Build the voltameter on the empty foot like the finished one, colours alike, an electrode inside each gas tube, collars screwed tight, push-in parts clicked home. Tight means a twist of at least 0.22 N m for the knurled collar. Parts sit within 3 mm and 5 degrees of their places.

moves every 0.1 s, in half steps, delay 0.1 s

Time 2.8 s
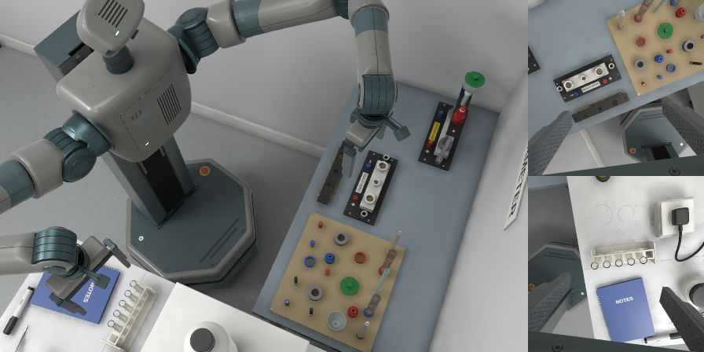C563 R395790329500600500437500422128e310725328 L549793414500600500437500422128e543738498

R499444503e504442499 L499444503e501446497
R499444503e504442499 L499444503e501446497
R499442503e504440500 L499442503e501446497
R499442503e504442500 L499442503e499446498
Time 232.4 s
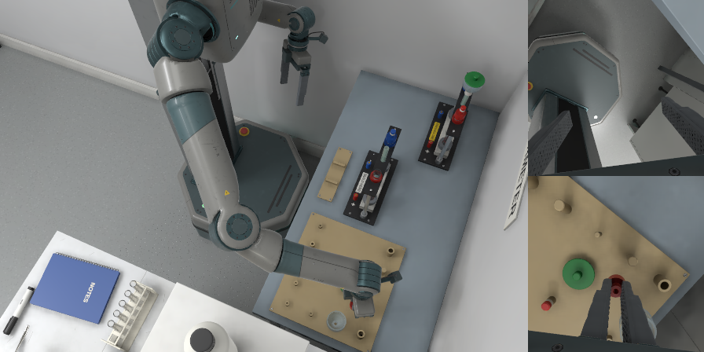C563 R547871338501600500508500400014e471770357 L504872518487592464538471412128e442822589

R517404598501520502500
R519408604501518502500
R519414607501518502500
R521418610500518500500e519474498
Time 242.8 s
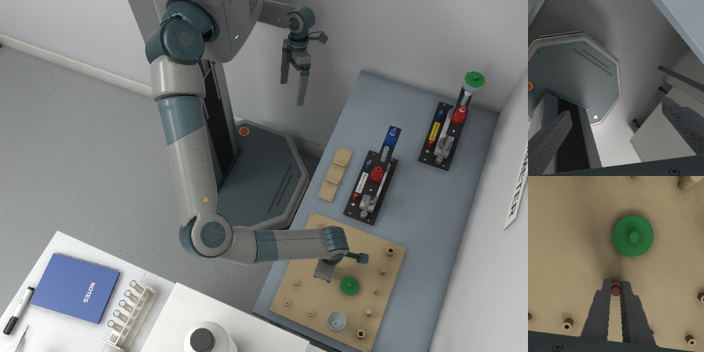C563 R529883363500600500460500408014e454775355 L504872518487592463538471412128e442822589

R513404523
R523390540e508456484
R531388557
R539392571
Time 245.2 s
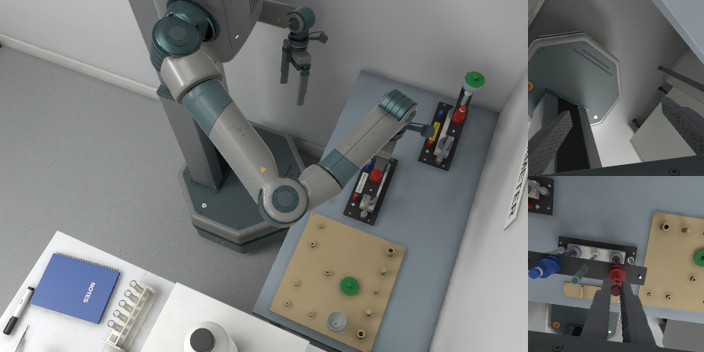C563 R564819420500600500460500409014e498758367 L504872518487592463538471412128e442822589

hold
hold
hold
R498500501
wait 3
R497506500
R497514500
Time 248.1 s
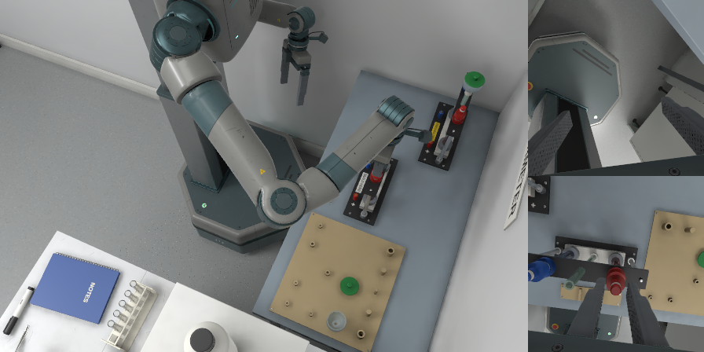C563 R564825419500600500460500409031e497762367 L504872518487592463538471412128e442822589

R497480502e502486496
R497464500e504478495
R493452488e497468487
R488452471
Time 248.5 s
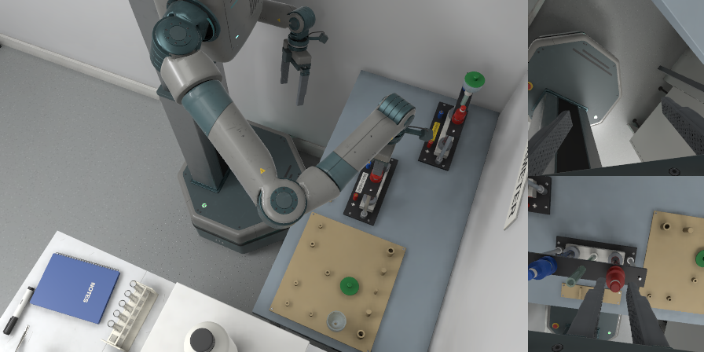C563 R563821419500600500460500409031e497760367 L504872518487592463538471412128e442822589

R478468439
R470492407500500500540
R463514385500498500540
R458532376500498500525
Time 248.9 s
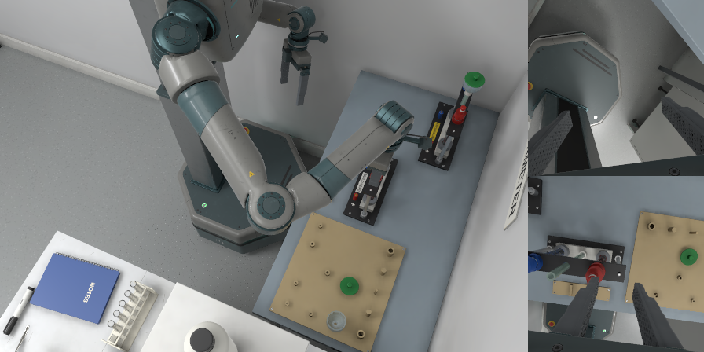C563 R560817408500600500460500408064e491755361 L504872518487592463538471412128e442822589

R458542376
R459550378
R461552379
R460556382e428502475
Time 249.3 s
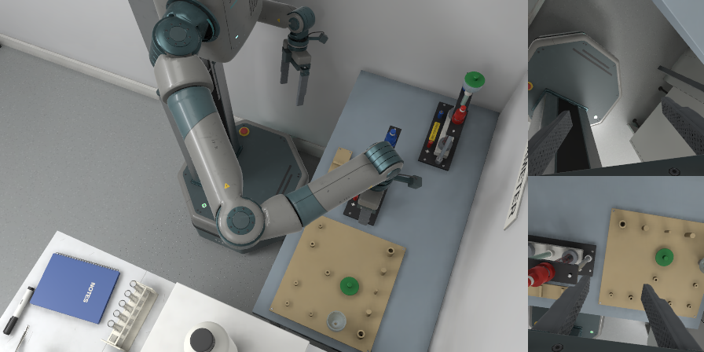C563 R553825386500600500460500408073e476756354 L504872518487592463538471412128e442822589

R460558382e434502480
R460562382e443506485
R461564384e449508489
R461566386e457510493
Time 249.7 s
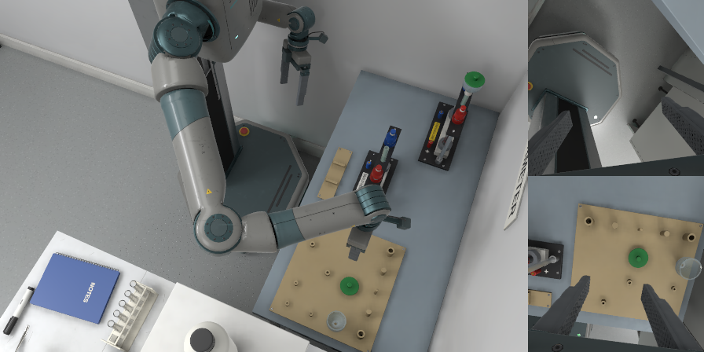C563 R546835365500600500460500408073e464757351 L504872518487592463538471412128e442822589

R462568388e464512495
R462570388e472514499
R463574390e481518502
R464576394
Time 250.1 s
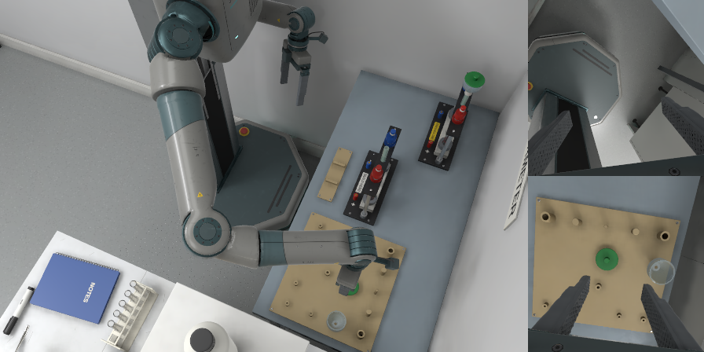C563 R539848346500600501461500408073e458759350 L504872518487592463538471412128e442822589

R466580400
R469580410
R479570436
R488556464
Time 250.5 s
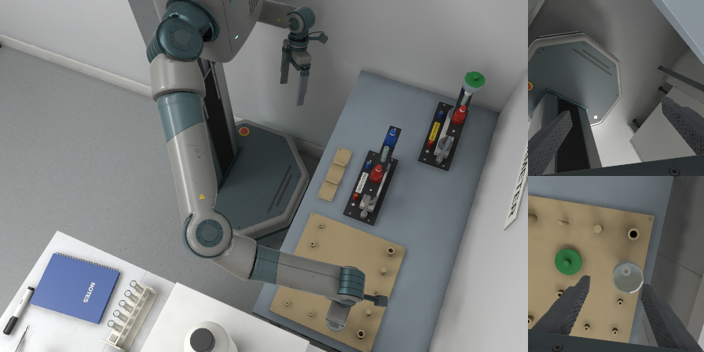C563 R533862328500600501460500408073e457763351 L504872518487592463538471412128e442822589

R496532485
R498514497
hold
hold
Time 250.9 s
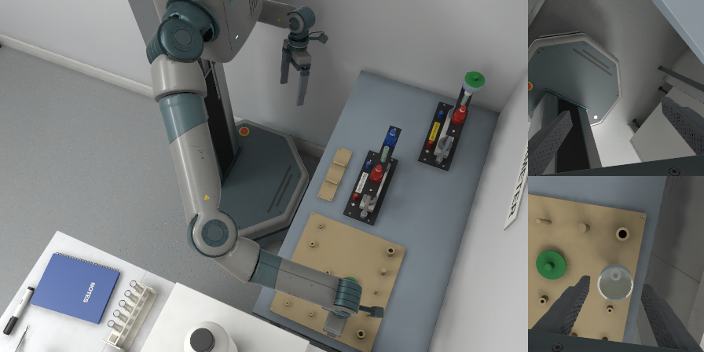C563 R532868325500600500460500408073e459767353 L504872518487592463538471412128e442822589

hold
hold
hold
R501496504
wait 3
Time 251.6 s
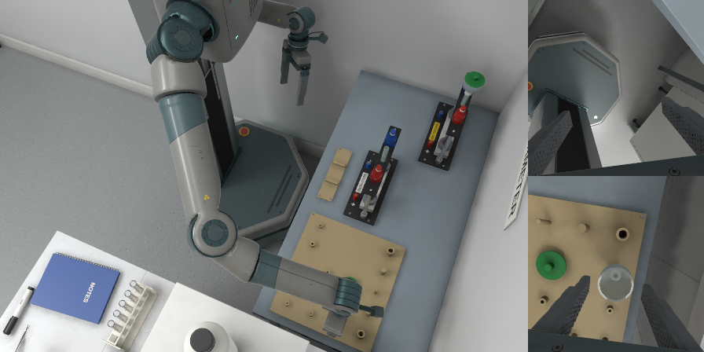C563 R533868325500600500460500408073e459767353 L504872518487592463538471412128e442822589

R500506503
R500516503
R498528504
R498534504
R498534504
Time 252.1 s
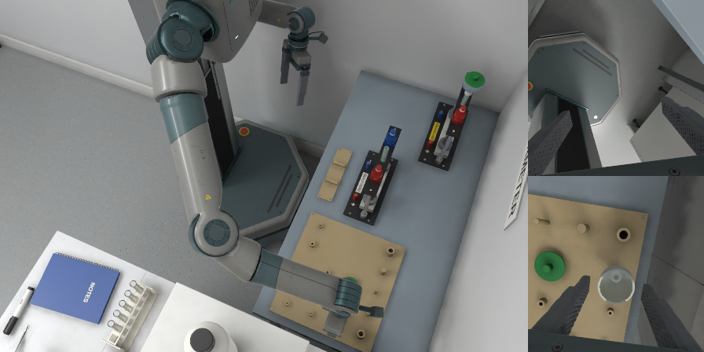C563 R533870325500600500461500408073e460769353 L504872518487592463538471412128e442822589

R500528503
R498516501
hold
hold
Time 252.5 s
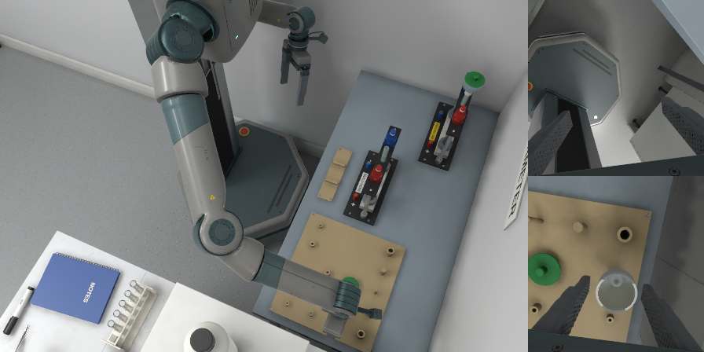C563 R533876325500600500461500408073e462772355 L504872518487592463538471412128e442822589

R500498503
R500498503500500500460
R500498503500500500460
R500496503500500500460
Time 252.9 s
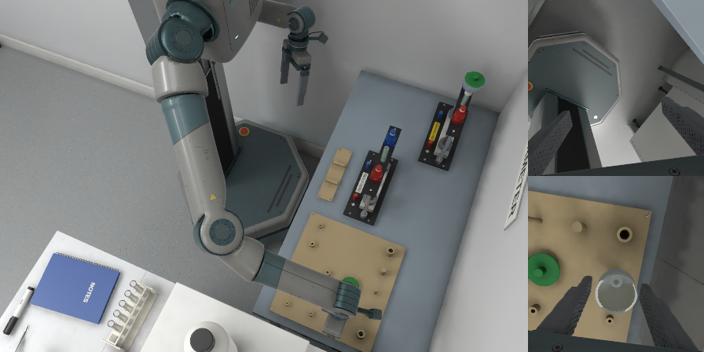C563 R533876325500600500460500408054e462772355 L504872518487592463538471412128e442822589

R500496503500500500490
R500496503500500500490
R498496501500500500490
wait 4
R500482503
R501464504
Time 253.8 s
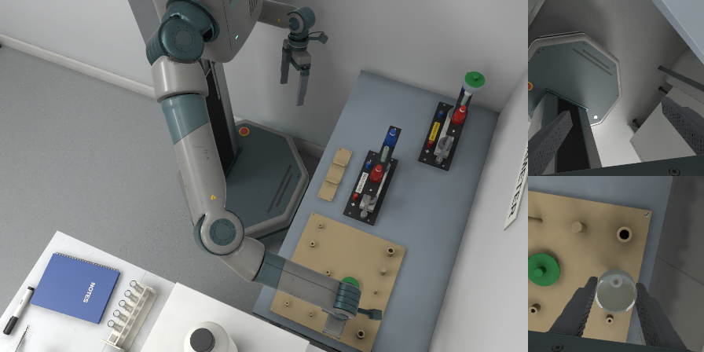C563 R532876325500600500460500408053e462772355 L504872518487592463538471412128e442822589

R503436513e481464482
R507414525e477452477
R512402549
R521400570
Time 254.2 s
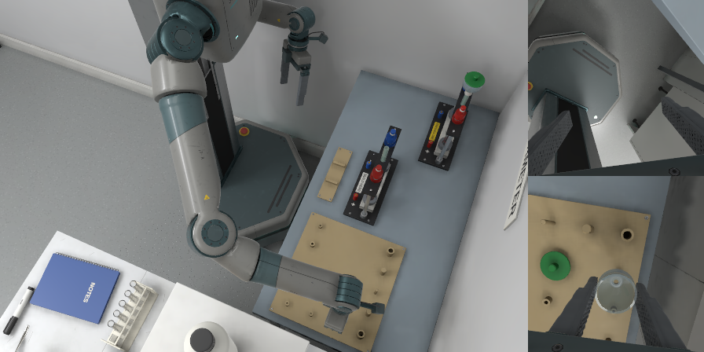C563 R534866328500600500460500408053e459767353 L504872518487592463538471412128e442822589

R527406588
R531410597
R532416601
R532418604
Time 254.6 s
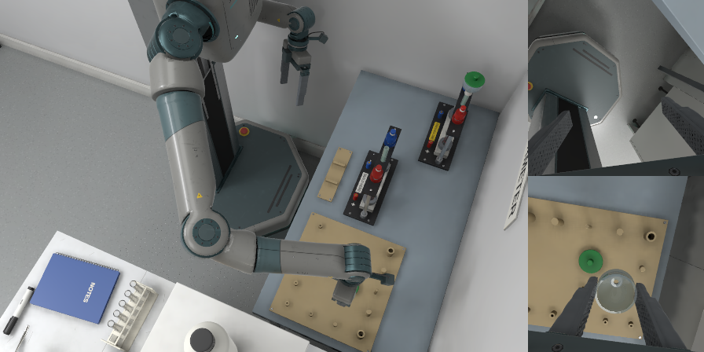C563 R539850342500600499460500408053e457760350 L504872518487592463538471412128e442822589

R531422607
R533424609e535482503
R534428610e542482506
R535428612
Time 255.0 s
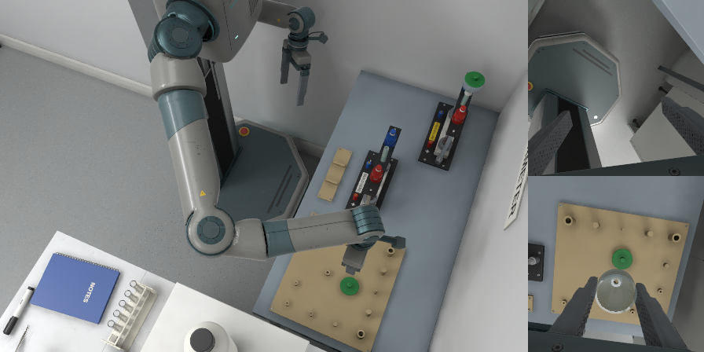C563 R545837360500600500460500408053e460757350 L504872518487592463538471412128e442822589

R535430612
R535432612
R535432612
R535434615
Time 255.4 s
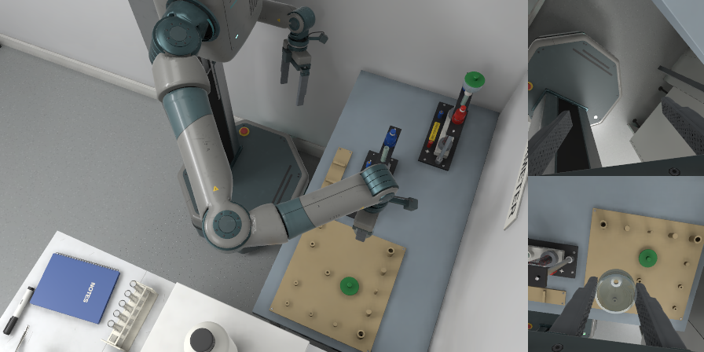C563 R551825379500600500460500408053e469755351 L504872518487592463538471412128e442822589

R536436616
R536438616e580486532
R536440616e584484537
R536442616500502500500e588482543
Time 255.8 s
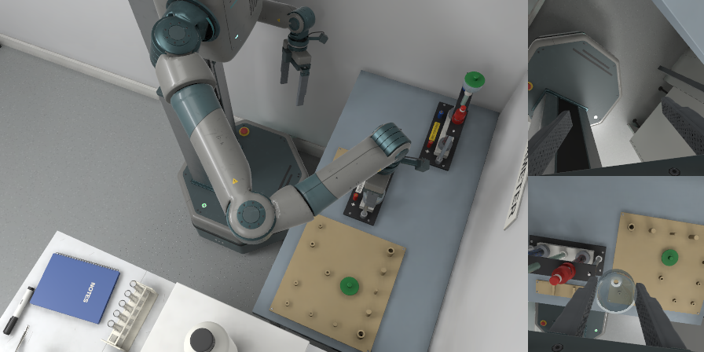C563 R558814398500600500460500408053e482754356 L504872518487592463538471412128e442822589

R537444618e592482551
R537446618
R535452619
R535460615e583474560
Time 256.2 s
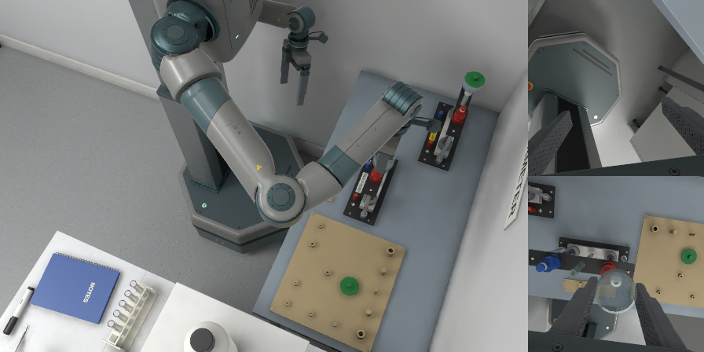C563 R565805418500600500460500409053e498750364 L504872518487592463538471412128e442822589

R529480594e569466551
R519498568e544478534
R509520538e524498522
R503530518
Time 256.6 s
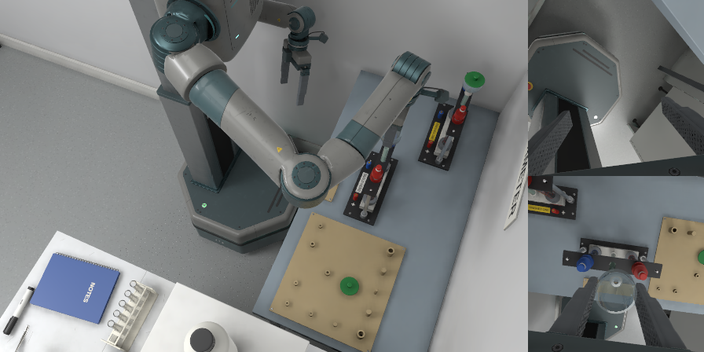C563 R570802433500600499460499409053e510746373 L504872518487592463538471412128e442822589

R499524506
R498512501
hold
hold
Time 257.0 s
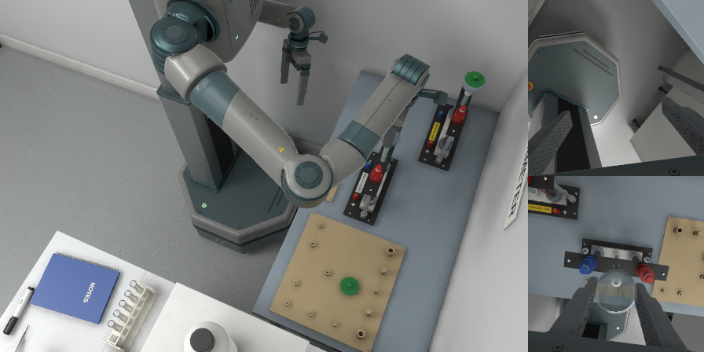C563 R570806434500600500460500409053e511747374 L504872518487592463538471412128e442822589

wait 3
R497498500
R496498498
hold
hold
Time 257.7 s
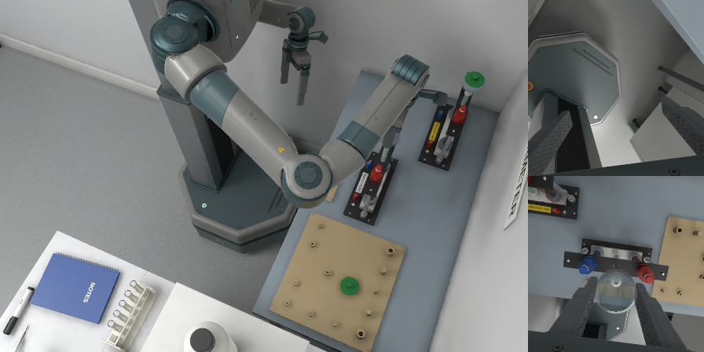C563 R570806434500600500460500409053e511748374 L504872518487592463538471412128e442822589

hold
R497508502
R497518502
R497524502
R498524501
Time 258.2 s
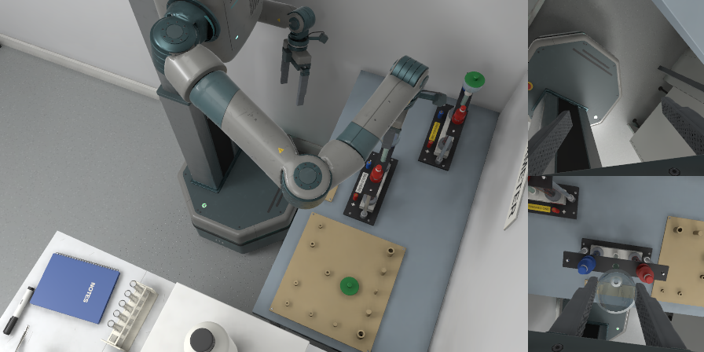C563 R570808434500600500460500409053e511748374 L504872518487592463538471412128e442822589

R498520501
R498514501
R498508501
hold
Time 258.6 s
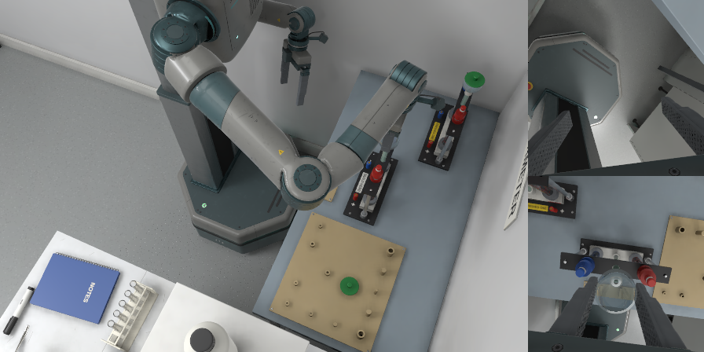C563 R570812434500600500460500409053e510751374 L504872518487592463538471412128e442822589

hold
hold
R498506501
R498516501
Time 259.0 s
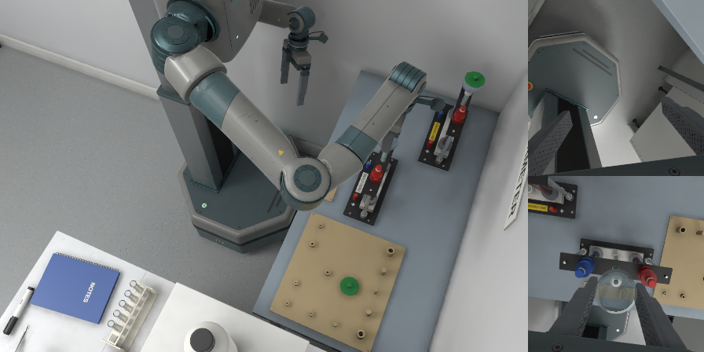C563 R570812434500600500460500409053e510751374 L504872518487592463538471412128e442822589

R498524501
R498528501
R497530500
R497538500
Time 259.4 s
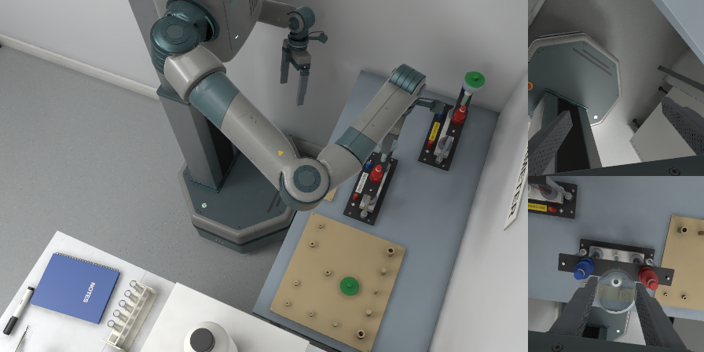C563 R570814434500600500459500409053e510752374 L504872518487592463538471412128e442822589

R497538500
hold
hold
R497526500
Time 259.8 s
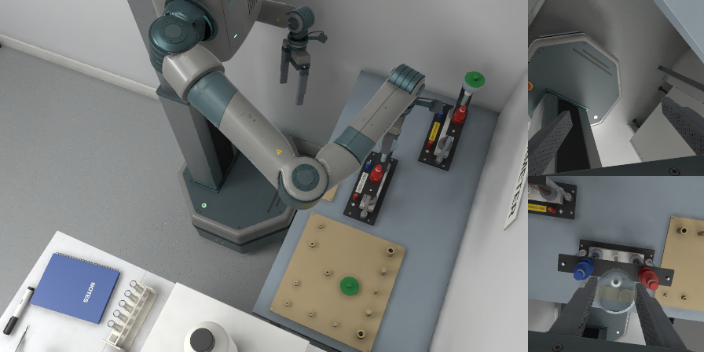C563 R570815434501600500459500409053e510753375 L503872518487592463538470412128e442822589

R496516501
R496504501
R496496501
R496494501
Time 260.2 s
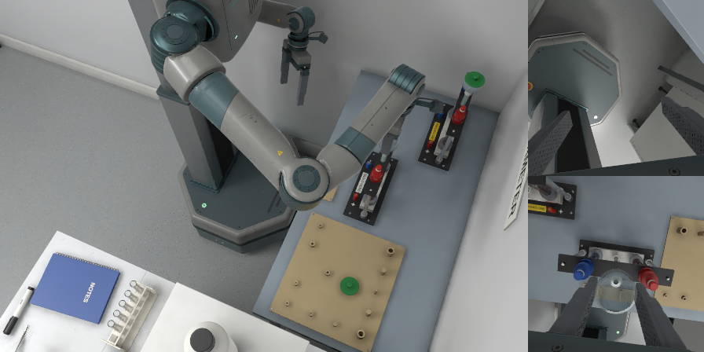C563 R570815434501600500459500409053e510753374 L504872518487592463538471412128e442823589

hold
hold
R497494502501500502517
hold
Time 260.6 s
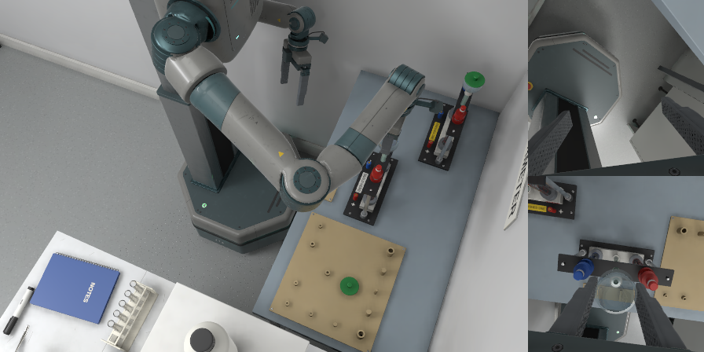C563 R570815434501600500460500409058e510753374 L504872518487592463538471412128e442823589

hold
R498498501
R498496501
R498482501
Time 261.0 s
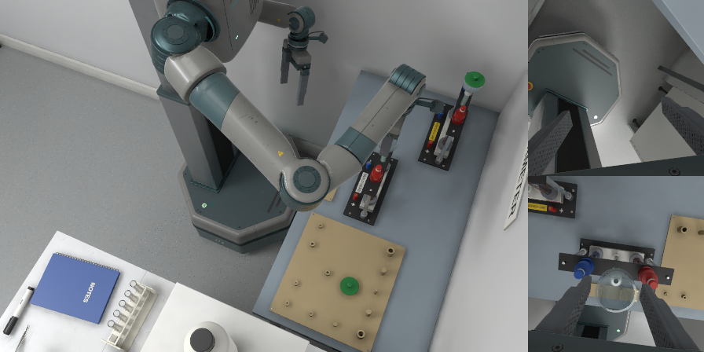C563 R570814434500600500459500409070e510753374 L504872518487592463538471412128e442822589

R497462500
R496438495
R493422485
R488432464
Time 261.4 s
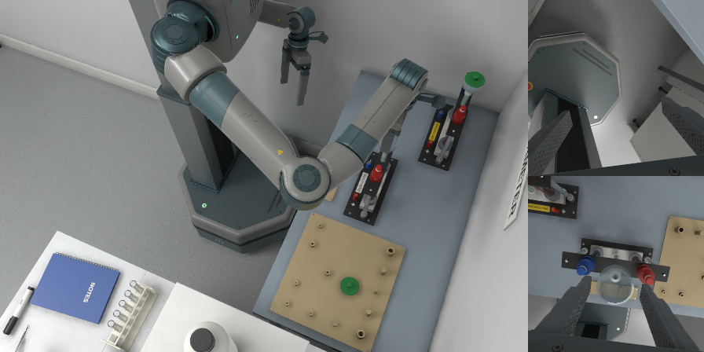C563 R570807433500600500460500409070e510750374 L504872518487592463538471412128e442822589

R481458442500500500464e464472462
R472498413e441488449
R465528396
R462554388
